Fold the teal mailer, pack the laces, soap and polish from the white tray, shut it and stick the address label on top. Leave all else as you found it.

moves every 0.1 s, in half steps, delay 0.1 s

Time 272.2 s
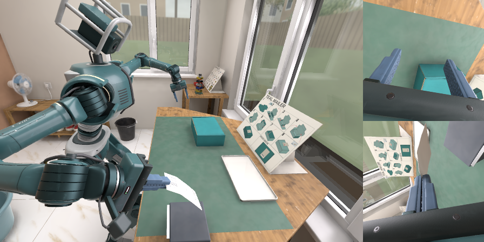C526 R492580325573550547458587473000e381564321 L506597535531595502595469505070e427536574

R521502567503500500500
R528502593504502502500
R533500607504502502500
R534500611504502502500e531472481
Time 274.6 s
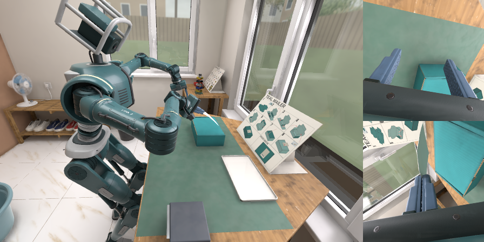C526 R533586456572546552451587491000e490562355 L506597535531595502595469505070e427536574

R529538591504502502500
R522530574
R516522552503500500500
R510512526
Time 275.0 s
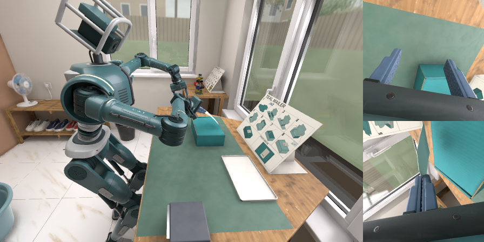C526 R538593474572545552451587493000e494568371 L506597535531595502595469505070e427536574

hold
hold
hold
R498524501e500504503
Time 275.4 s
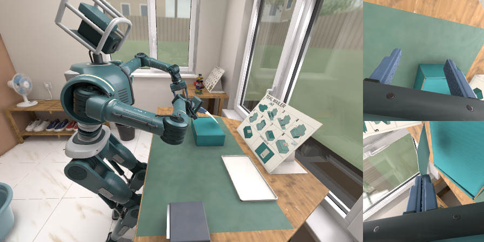C526 R539594476572545553450587494000e494568372 L506597535531595502595469505070e427536574

R497546503498500504500
R493548501499500520500
R487540498498502537500
R487534498497502545500
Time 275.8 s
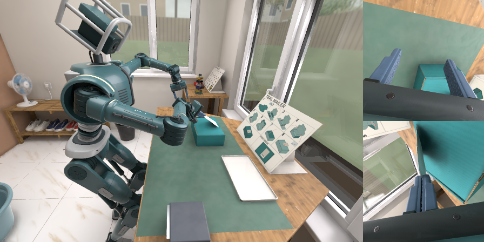C526 R538603476565555552439579493000e494569373 L506597535531595502595469505070e427536574

R490536501497502548500
R496534501497502548500
R497530500497502545512
R499520498498500528500
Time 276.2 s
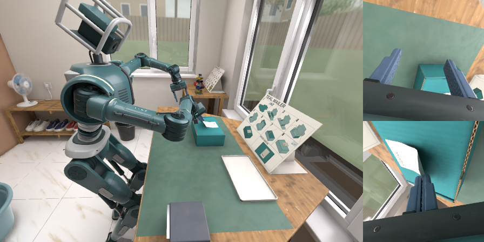C526 R537610476544575549416554493003e495567376 L506597535531595502595469505070e427536574

R500508500
hold
R500500500500500503512
R499498498499502517500
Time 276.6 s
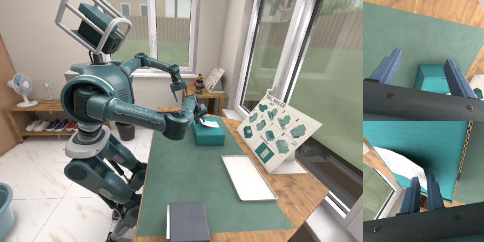C526 R537611476540577549413549492021e496566377 L506597535531595502595469505070e427536574

R497496500498500528507
R489494499498500528500
R477496498500500521500
R472494498499500511500e502490496
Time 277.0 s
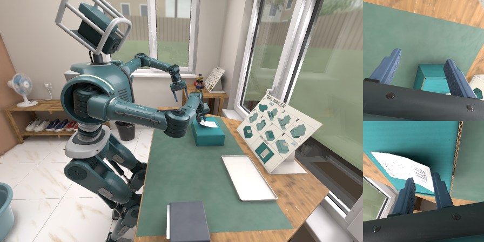C526 R534610476525584549406533492028e496565378 L506597535531595502595469505070e427536574

R470496497
R480498499
hold
R500500500
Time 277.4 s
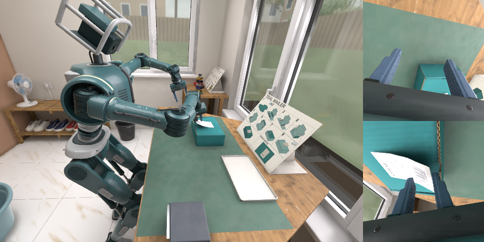C526 R530610476524584548405531492028e496564377 L506597535531595502595469505070e426537574

hold
hold
R507500502
R514500501
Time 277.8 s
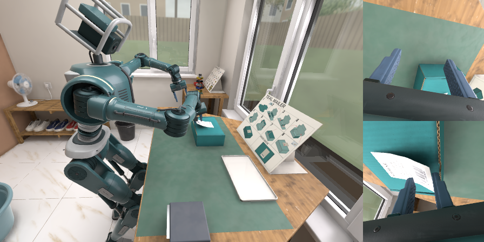C526 R531610476524584548405531492028e496564377 L506597535531595502595469505070e426537574

R520502501
R521502500
R520502501
R515500502
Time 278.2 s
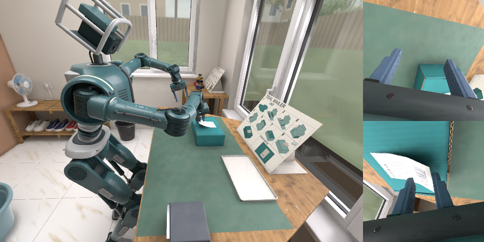C526 R535610476524584548405531492028e496564379 L506597535531595502595469505070e426537574

R508500501
hold
hold
hold
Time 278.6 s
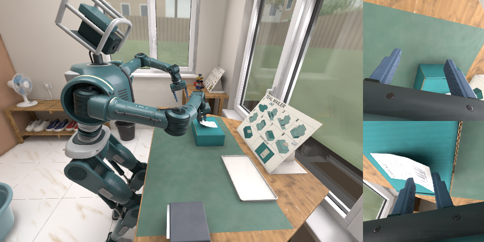C526 R536610476524584548405531492028e496564379 L506597535531595502595469505070e426537574

hold
L535506464482506500460
L570510428463510503460
L588512410456514504460
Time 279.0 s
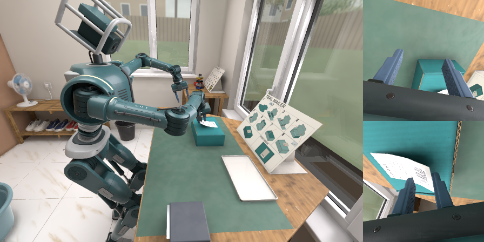C526 R536610476524584548405531492028e496564379 L513598528530595489595471506055e433536572

L585510409456514504460
L585510409454514503460e582522460
L584510411456514501463e582532454
L587508411456514501500e580544449
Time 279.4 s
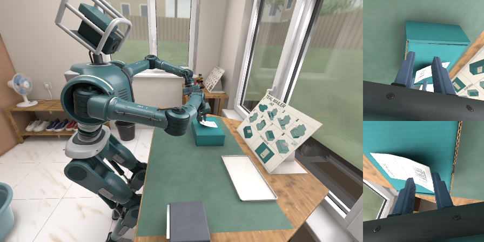C526 R536610476524584548405531492028e496564379 L531600509524587457597475504019e451540564

L584508411456512501500e579556442
L581510410457512503500
L577516412463510503500
L567532410476506500500
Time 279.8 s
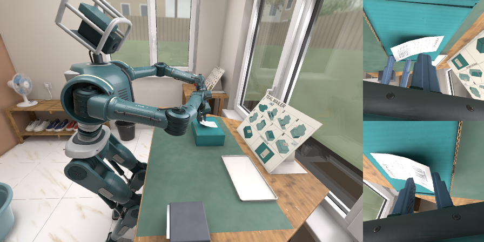C526 R536610476524584548405531492028e496564379 L548603491518571432598478503000e467552549

L551546416489504499500
L531552438
L516548467
L506538492
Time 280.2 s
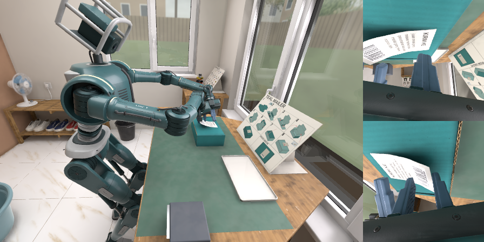C526 R536610476524584548405531492028e496564379 L556613478516567428598479502000e476561535

L502528499
L500518500
R498500501 L500516500
R489498499
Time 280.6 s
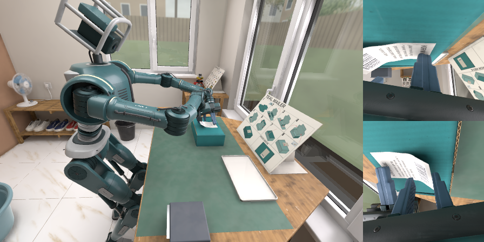C526 R536610476524584548405531492028e496564379 L556615477517567427597478502000e476563534

R479496500
R477494498
R479494497
R487496498
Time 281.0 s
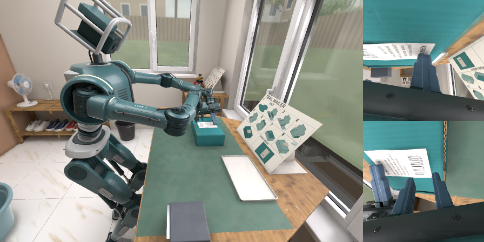C526 R531609476524584548405531492028e496563377 L556615478517566427597477503000e476563534

hold
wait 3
R501502502
R503502503
hold
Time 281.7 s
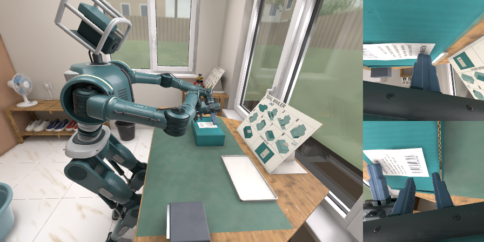C526 R530608476524584548405531492028e496563377 L556615477517566427597478503000e476563534

hold
hold
R502492499491478484500 L497494503
R504486502482456468500 L494472508503500500540
R512490508477446459500 L482442540503498500540
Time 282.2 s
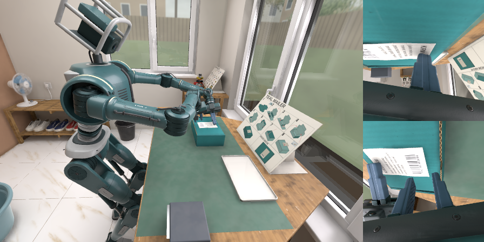C526 R531607476525584547409538481028e497561378 L556615478517567428598478502000e475562536

R519504515476446460500 L464430577506498500540e461446577
R534520526476446460500 L444446600513496499538e441440594
R542534533478448463500 L427466601520494499500
R530544522487468476500 L420480600526492499500
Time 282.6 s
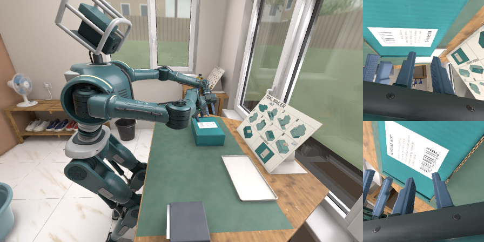C526 R536609480532584544439554442028e497559385 L547603494519572433597477503034e463550554

R512546508496488490500 L420484600528492499500
R503530500 L415484603531492499500
R500512500 L412482606531492499500
R502496499 L416484605530492498500
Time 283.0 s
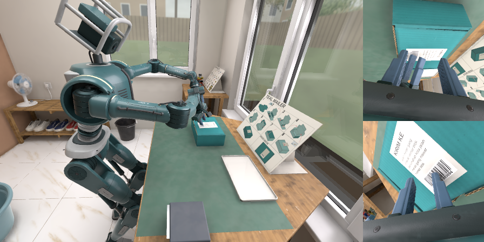C526 R539615482535582545450557435027e497561387 L529599514524583450597475505050e444543568

R510480499501502502500 L423486597528492499500e409484539
R535476501509502495500 L440488577521494500500
R555488502515500490500 L460490551516496500500
R547516502512500489500 L480496528
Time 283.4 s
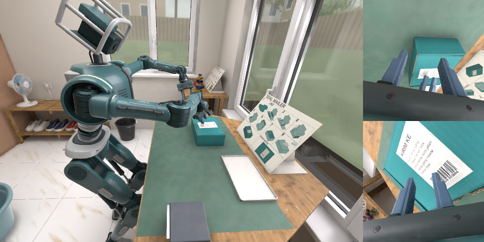C526 R544611483537580547451560437028e497561386 L514596532528590467596472506050e428541575

R521534500506500495500
R503526500 L498500501501500502500
R502512499
R503496500
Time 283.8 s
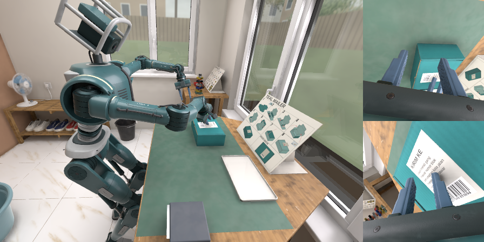C526 R548614483540576551453565440027e497564386 L512595534528591470596472505050e427541575

R510480499502500499500
R535478501509500492500
R555490502515500490500
R544516502512500492500
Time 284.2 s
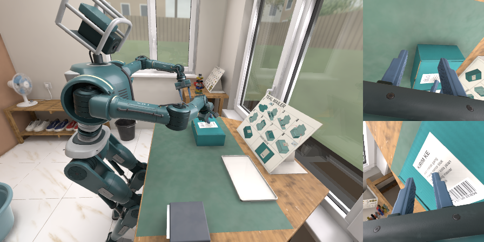C526 R553611483542573554455569442028e497564386 L513596534528591470596473505050e427541575

R520530501
R504524502
R500514500
R500494500
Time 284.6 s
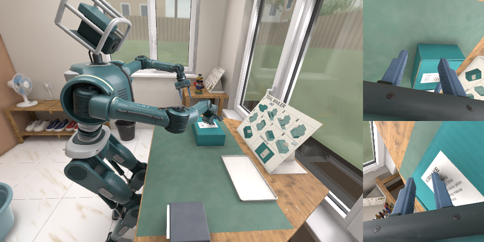C526 R557613483544569557458572446027e496566387 L512595534528591470596473505050e427541575

R499468498498500501509
R492436494
R478416484500500500515
R461414473
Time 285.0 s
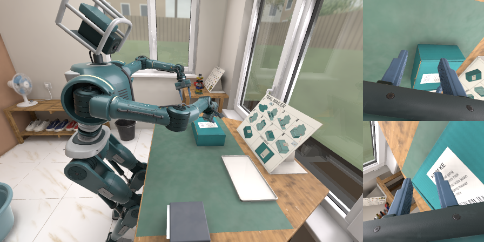C526 R556604482544569557457572445040e497561383 L513596534527591470596473505050e427541575

R446420462500500500515
R432434453
R427448450500500500513
R432466456e487476440
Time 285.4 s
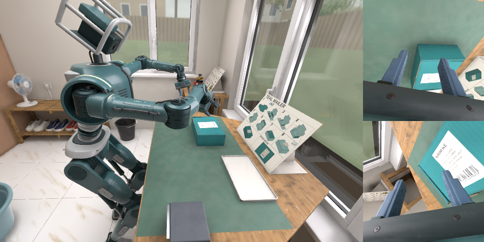C526 R544589474544569557457572445064e496553370 L513596534527591469596473505050e427541575

R448480465e487482455
R470492481
hold
hold
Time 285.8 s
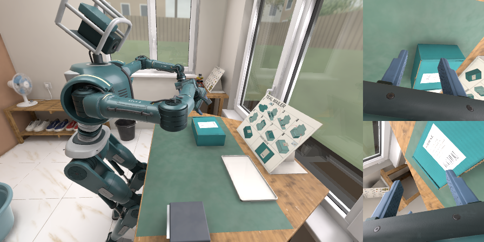C526 R535585468544569557457572445070e494551363 L513596534528591470596473505050e427541575

hold
hold
hold
hold
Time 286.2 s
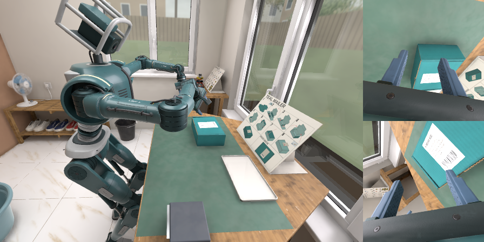C526 R535585468544569557457572445070e494551363 L513596534527591470596473505050e427541575

hold
hold
hold
hold
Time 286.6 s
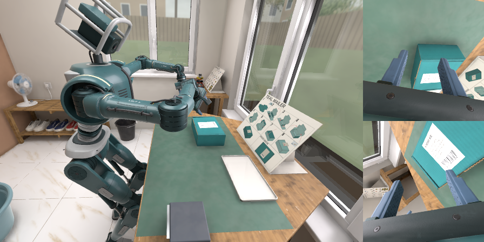C526 R535585468544570557457572445070e494551363 L513596534527591470596473505050e427541575

done
